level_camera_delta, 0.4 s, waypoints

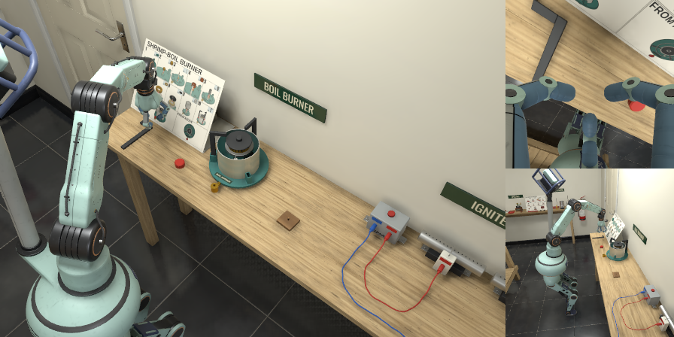R -376 1202 1250, -2 100 4, 79 4 -61, 36, tips 0 -26 132, 22 13 132, -23 13 132. Base. Camera 1330, 0 76 64, 100 0 0

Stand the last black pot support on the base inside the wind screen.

R439566557498503498499i500500500m500500500 B500500500
